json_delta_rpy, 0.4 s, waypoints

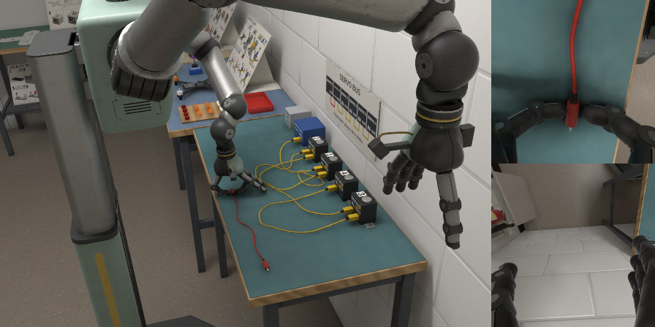R 456 -614 433, 0 0 -100, 0 100 0, 126, tips 0 -75 145, 23 74 147, 0 74 147, -23 74 147. L 288 166 0, 6 -1 -100, -100 8 -6, 15, tips 0 19 127, 23 -101 131, 0 -14 130, -23 -99 132. Base. Camera 72 -1166 888, 17 85 -50, 97 -23 -6

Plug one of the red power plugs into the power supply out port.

{"right": {"position": {"x": 0.9, "y": 0.4, "z": 0.0}, "rotation": {"roll": -0.1, "pitch": 0.0, "yaw": 0.0}}, "left": {"position": {"x": 2.7, "y": 1.0, "z": -2.8}, "rotation": {"roll": 0.1, "pitch": -0.4, "yaw": 0.2}, "grip": 0.00, "thumb": {"thumb_x": 0.0, "thumb_y": -3.8, "thumb_z": 1.0}, "index": {"index_x": 0.0, "index_y": -2.2, "index_z": -2.1}, "middle": {"middle_x": 0.0, "middle_y": 7.8, "middle_z": 0.0}, "ring": {"ring_x": 0.0, "ring_y": -3.8, "ring_z": -3.7}}, "base": {"forward": -0.1, "left": 0.0, "turn_left": 0.0}}
